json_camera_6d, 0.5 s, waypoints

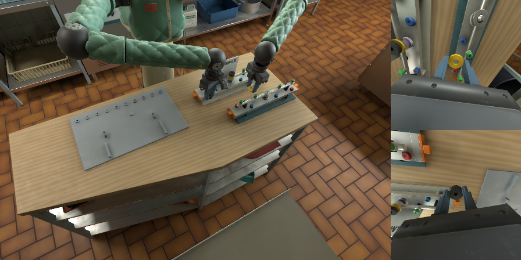R 67 -166 1054, -5 55 84, -69 59 -42, 30. L 282 -213 1104, -5 55 83, 47 75 -46, 34. Base. Camera 938, 5 -55 -84
{"right": {"position": [0.067, -0.166, 1.054], "rotation": [0.722, 0.599, -0.348, -0.691, 0.586, -0.424], "gripper": 0.030}, "left": {"position": [0.282, -0.213, 1.104], "rotation": [0.881, -0.368, 0.297, 0.470, 0.751, -0.464], "gripper": 0.034}, "base": [0.000, 0.000, 0.000]}

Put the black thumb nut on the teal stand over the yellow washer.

{"right": {"position": [0.190, -0.186, 1.060], "rotation": [0.826, 0.493, -0.273, -0.561, 0.677, -0.476], "gripper": 0.000}, "left": {"position": [0.380, -0.226, 1.118], "rotation": [0.878, -0.375, 0.296, 0.475, 0.749, -0.462], "gripper": 0.000}, "base": [0.000, 0.000, 0.001]}
